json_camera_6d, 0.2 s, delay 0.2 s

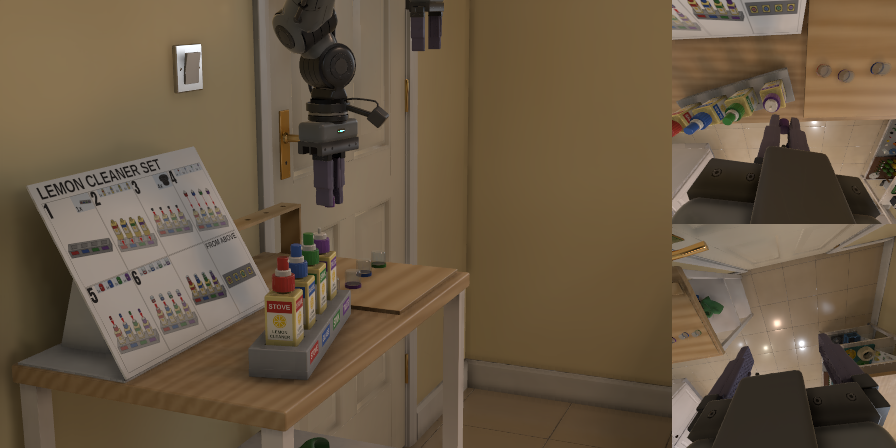R 205 -405 2334, 1 98 21, 43 -19 88, 94. L -10 -43 1650, 1 98 21, 61 -17 77, 15. Base. Camera 505, -1 -98 -21
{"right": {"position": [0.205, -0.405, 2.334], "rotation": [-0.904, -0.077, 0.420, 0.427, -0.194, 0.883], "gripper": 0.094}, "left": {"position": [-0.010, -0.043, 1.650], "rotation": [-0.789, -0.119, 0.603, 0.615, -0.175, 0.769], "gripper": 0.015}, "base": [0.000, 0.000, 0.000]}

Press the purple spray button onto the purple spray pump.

{"right": {"position": [0.205, -0.405, 2.334], "rotation": [-0.904, -0.077, 0.420, 0.427, -0.196, 0.883], "gripper": 0.094}, "left": {"position": [-0.026, -0.029, 1.636], "rotation": [-0.696, -0.142, 0.704, 0.718, -0.157, 0.678], "gripper": 0.000}, "base": [0.000, 0.000, 0.000]}
